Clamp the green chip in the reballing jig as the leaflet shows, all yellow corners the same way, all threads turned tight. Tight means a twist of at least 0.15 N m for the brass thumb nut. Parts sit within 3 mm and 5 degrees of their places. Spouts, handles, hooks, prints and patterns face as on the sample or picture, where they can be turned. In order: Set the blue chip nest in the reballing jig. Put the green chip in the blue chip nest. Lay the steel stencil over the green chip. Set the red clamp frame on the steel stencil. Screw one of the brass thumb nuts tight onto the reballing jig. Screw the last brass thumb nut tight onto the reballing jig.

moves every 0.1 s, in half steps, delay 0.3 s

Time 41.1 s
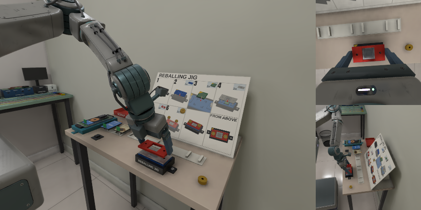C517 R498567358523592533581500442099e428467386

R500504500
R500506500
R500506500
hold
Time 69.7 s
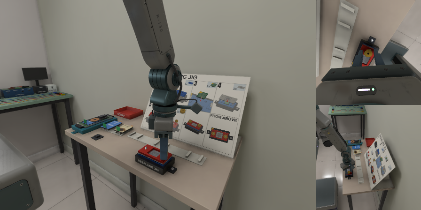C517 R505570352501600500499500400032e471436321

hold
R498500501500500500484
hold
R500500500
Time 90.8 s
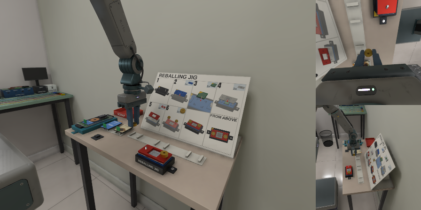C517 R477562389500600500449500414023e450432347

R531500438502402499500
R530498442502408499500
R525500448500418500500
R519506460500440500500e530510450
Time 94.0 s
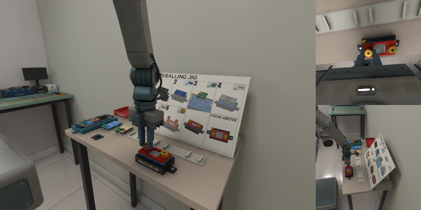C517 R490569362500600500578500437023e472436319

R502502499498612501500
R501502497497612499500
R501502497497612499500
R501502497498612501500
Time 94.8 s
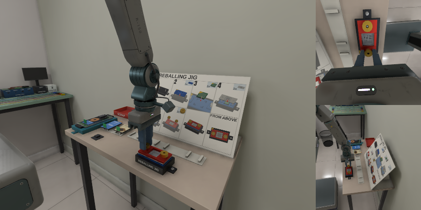C517 R490569363500600501437500422023e463433332

R501500497498612501500
R501500497498612501500
R501500497498612501500
R501500497497610499500
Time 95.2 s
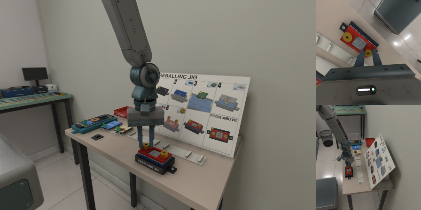C517 R490569363500600501400500494023e458432340

R501500496497610499500
R501500496500612500500e473508540
R501500496500612500500
R501500496497612499500
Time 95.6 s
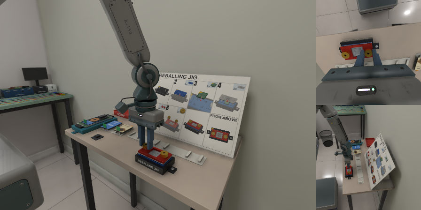C517 R490569363500600500428500570023e453433346

R501500496497612499500
R501500496497612499500
R501500496498612501500
R501500496498612501500
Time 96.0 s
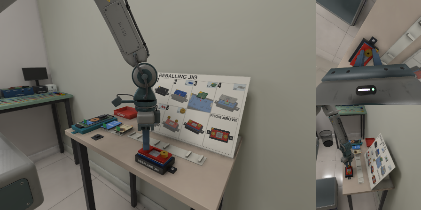C517 R490569363500600501503499600023e447435355

R501500496497610499500
R501500496497610499500
R501500496497612499500
R501500496499612498500
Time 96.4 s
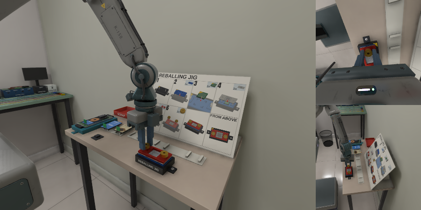C517 R490570363500600501576500565023e441438362

R501500496499612498500
R501500496498612501500
R503500495498612501500
R503500495497604499500e474532531
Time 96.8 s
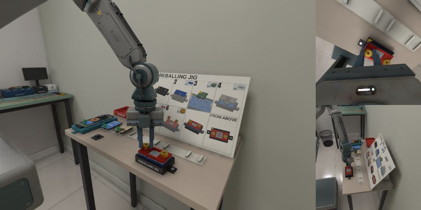C517 R490570363500600501599500489023e435443369

R503500495497566499500
hold
hold
hold
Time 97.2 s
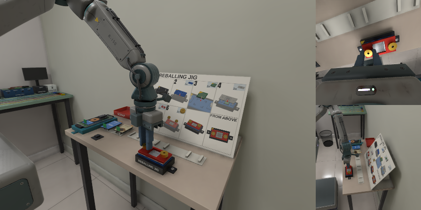C517 R490570363500600501561501420023e430448376

R503500495497500499510
R503500495498500501509
R499500498
R498500501500498500500
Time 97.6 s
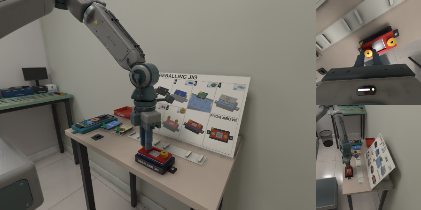C517 R490570363500600501552501414023e429449377

R498500501500474500500
R500500500500430500500
R500500500500398500500
R500500500500388500500e521476472
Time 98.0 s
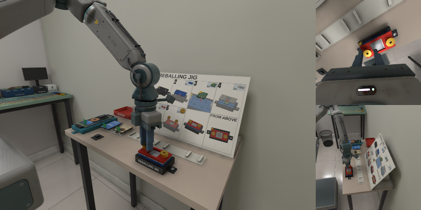C517 R490569362500600500551500414032e430450377

R500500500500386500500
R500500500501386502500
R499500498501388502500
R500500500500388500500
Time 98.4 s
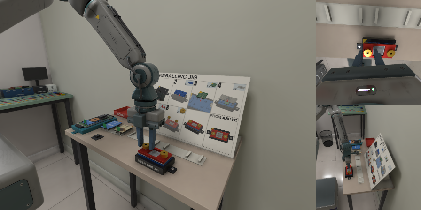C517 R490570362500600500593500463032e433445372

R498500501500386500500
R500500500501386502500
R500500500501388502500e526484469
R500500500500388500500
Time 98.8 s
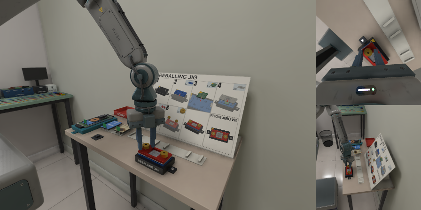C517 R490570362500600500590500544032e439440364

R498500501500388500500
R500500500501388502500
R502500499501388502500
R500498500500388500500
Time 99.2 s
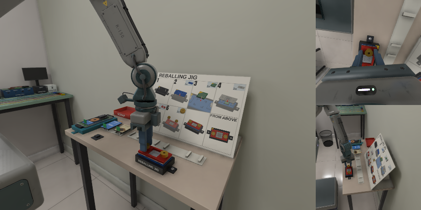C517 R490570362500600500527500596032e445436357

R498498501500386500500
R498500501500386500500
R502500499500388500500
R500500500500388500500
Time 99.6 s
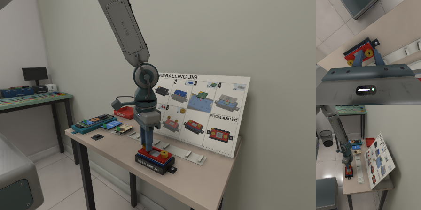C517 R490570362500600500447500585032e451434349

R500500500501388502500
R500500500501388502500
R500500500500388500500e519500473
R498500501500388500500
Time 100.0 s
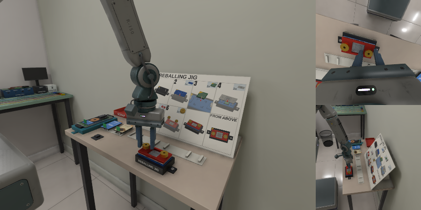C517 R490570362500600500401500517032e456433342

R498500501500388500500
R500500500500388500500
R500500500501388502500
R500500500501388502500
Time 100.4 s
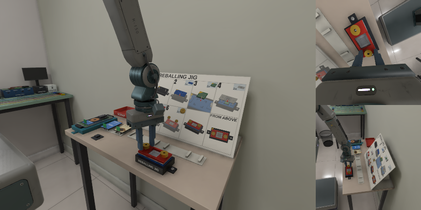C517 R490570362500600500422500438032e461433336

R502500499502388499500e521506468
R500500500502388499500
R498500501500414500500
R500500500500458500500
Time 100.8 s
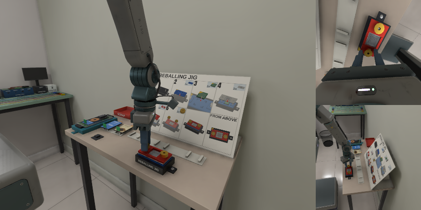C517 R490570362500600500494500400032e466434328

hold
hold
R500500500500500500484
hold
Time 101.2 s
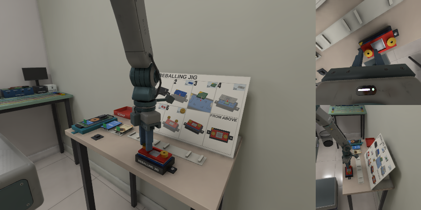C517 R490570362500600500552500414032e469435323

hold
hold
R500500500500500500492
hold
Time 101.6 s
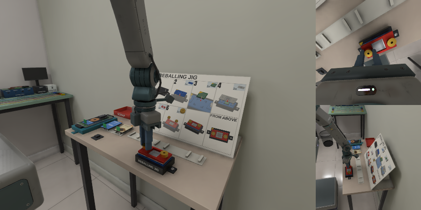C517 R490570362500600500552500415023e470435323

hold
R500500500500548500500
R499500498500594500500
R499500498500612500500
R500500500500612500500
R500500500500612500500
R500500500500614500500
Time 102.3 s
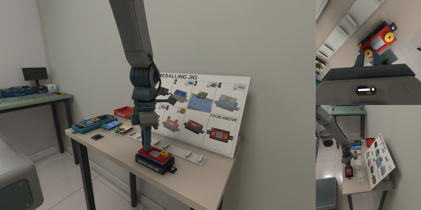C517 R490570362500600500521500402023e468434326

R499500498500614500500
R499500498500612500500e474498538
R499500498500612500500
R500500500498612501500
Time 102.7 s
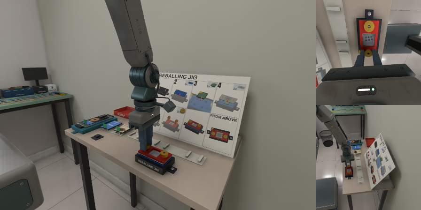C517 R490570362500600500441500419023e463433333

R500502500498612501500
R500502500500612500500
R500502500500612500500
R499502498498612501500
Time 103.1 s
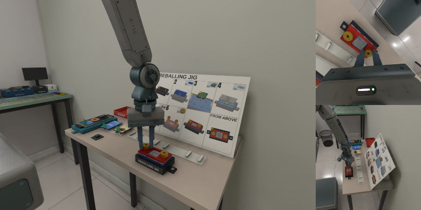C517 R490570363500600500401500490023e457432340

R499502498498612501500
R500502500500612500500
R500502500499612498500
R500502500497612499500
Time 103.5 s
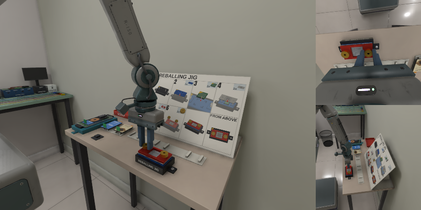C517 R490570363500600500426500567023e453433347

R500502500498614501500
R500500500500614500500e468518544
R500500500499612498500
R500500500499612498500
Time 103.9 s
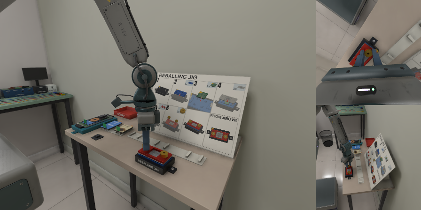C517 R490570363500600500500500600023e447435354

R500500500500612500500
R500500500500612500500
R500500500499612498500
R500500500497612499500
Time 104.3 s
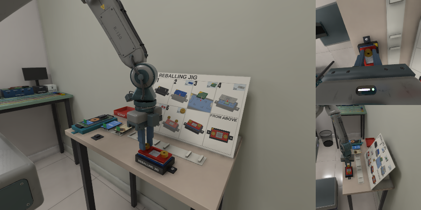C517 R490570363500600500574500567023e441439363

R500500500500612500500
R500500500499614498500
R500500500499614498500
R500500500499606498500e476530529
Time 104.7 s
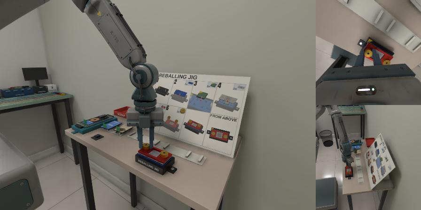C517 R490570363500600500599500490023e435444370

R500500500499566498500
R500500500500524500500
R500500500500504500500
hold
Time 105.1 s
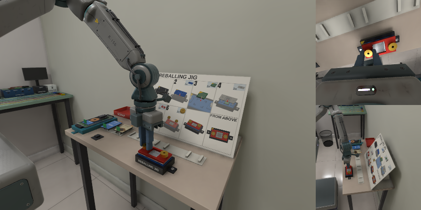C517 R490570363500600500560500420023e430449376

R500500500500500500510
R500500500500500500509
R500500500500492500500
R500500500500452500500
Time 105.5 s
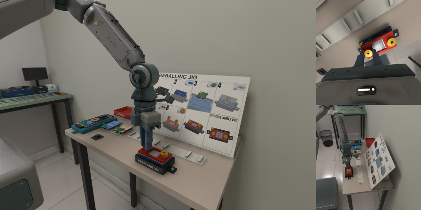C517 R490570363500600500551500414023e429450377

R499500498500410500500
R501500497500392500500
R500500500500388500500e521478474
R500500500500386500500
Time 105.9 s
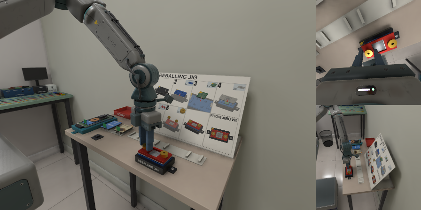C517 R490570363500600500563500422032e430449376

R500500500501386502500
R500498500501388502500
R500500500500388500500
R500500500500386500500
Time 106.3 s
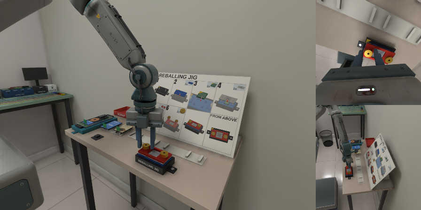C517 R490570363500600500600500493032e435444370

R500500500500386500500
R500500500500388500500
R499500498501388502500
R500498500501388502500
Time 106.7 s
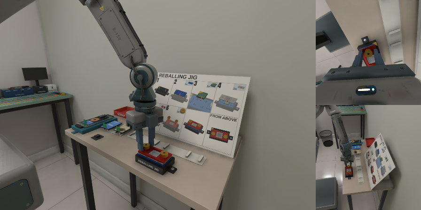C517 R490570363500600500572500570032e441439362

R502498499500388500500
R500500500500388500500e521492472
R498500501500388500500
R500500500500386500500
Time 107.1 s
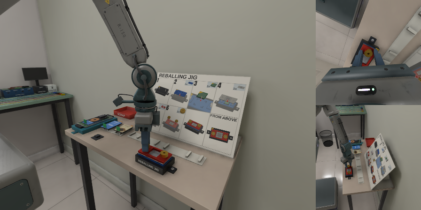C517 R490570363500600500496500600032e448435354

R500500500500386500500
R500500500501388502500
R500500500500388500500
R500500500500388500500
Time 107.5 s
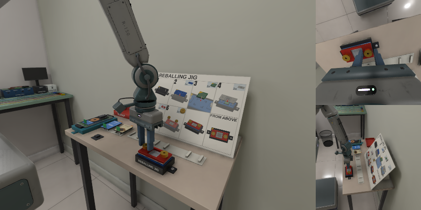C517 R490570363500600500423500564032e452433347

R500500500500388500500
R500500500500388500500
R499500498500388500500
R499500498500388500500
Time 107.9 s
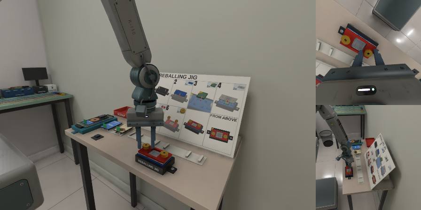C517 R490570363500600500401500485032e458433340

R500500500501388502500e520504471
R500500500501388502500
R500500500500388500500
R500500500502388499500
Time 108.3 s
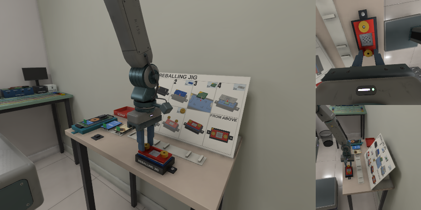C517 R490570362500600500445500417032e463433333

R500500500502396499500
R500500500500434500500
hold
hold
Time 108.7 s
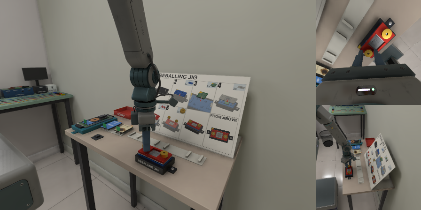C517 R490570363500600500525500403032e467434326

R499500498500502500484
hold
R500498500500500500500
hold
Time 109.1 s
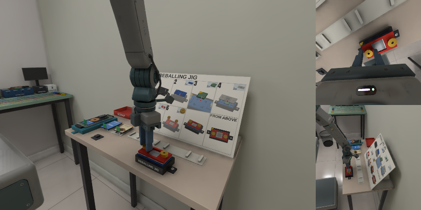C517 R490570363500600500552500415032e469435324

hold
R500498500500500500492
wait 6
R500498500500546500500
R500498500500594500500
R500498500500612500500
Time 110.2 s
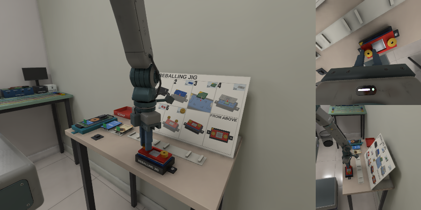C517 R490570362500600500552500414023e469435324

R500498500500612500500
R500498500500612500500
R500498500500614500500
R500498500498614501500
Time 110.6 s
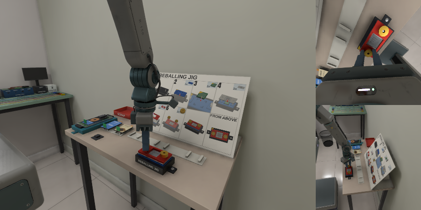C517 R490570362500600500490500401023e466434328

R500498500498612501500
R500498500498612501500e473498540
R500498500500612500500
R500498500497612499500
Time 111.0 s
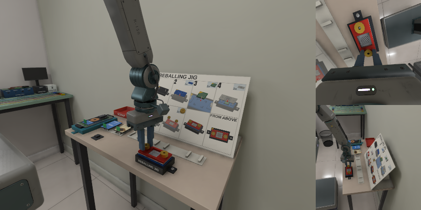C517 R490570363500600500419500441023e461433335

R500498500497612499500
R500498500500612500500
R500498500500612500500
R499498498499612498500
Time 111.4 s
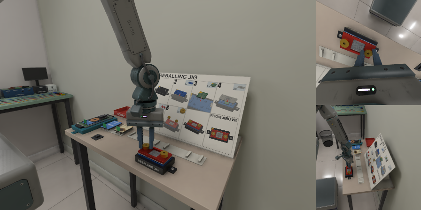C517 R490570363500600500402500521023e456433343

R499498498499612498500
R499498498500612500500
R499498498500612500500
R499498498500614500500
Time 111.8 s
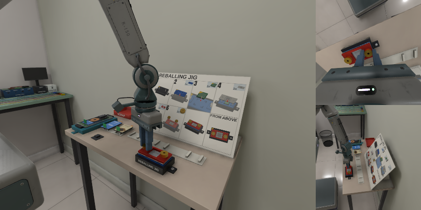C517 R490570363500600500450500586023e451434349

R499498498498614501500e466518544
R499498498497612499500
R499498498497612499500
R499498498499612498500
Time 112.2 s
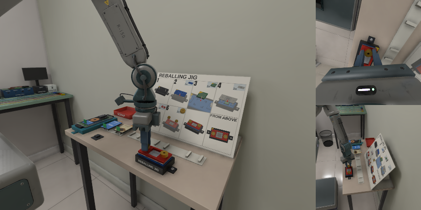C517 R490570363500600501531499595023e446436356

R499498498500612500500
R499498498500612500500
R500498500499614498500
R500498500497614499500
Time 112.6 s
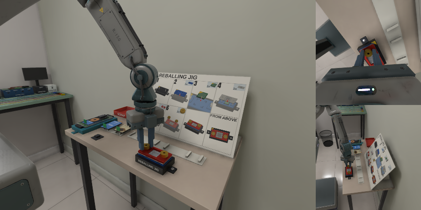C517 R490570363500600500591500541023e439440365

R500498500499612498500
R500498500499612498500e471532534
R500498500499606498500
R500498500499568498500
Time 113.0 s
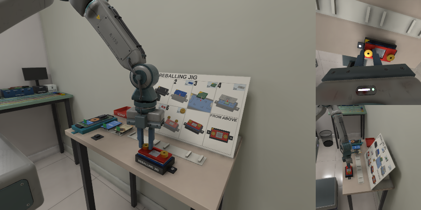C517 R490570363500600500591500459023e434445372

hold
hold
R500498500500500500500
hold
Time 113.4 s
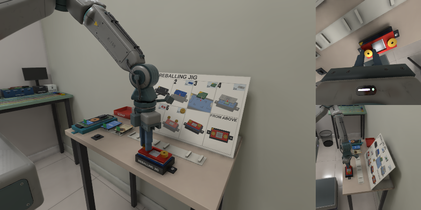C517 R490570363500600500552500414023e429451378

R500498500500500500510
R500498500500500500509
R499500498500492500500
R499502498500452500500
R499500498500410500500
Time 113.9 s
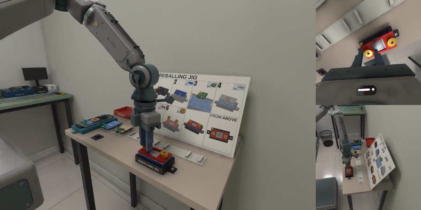C517 R490570363500600500551500414033e429451378

R500498500500392500500
R500500500498388501500
R500500500499386503500e523478474
R500500500501386502500
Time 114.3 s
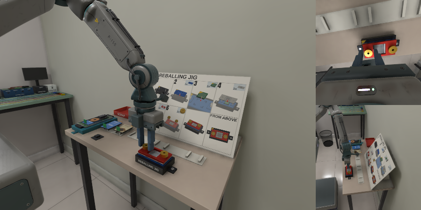C517 R490570363500600500583500444032e431448375

R500498500501388502500
R499500498500388500500
R500500500500388500500
R500500500501388502500e525482467
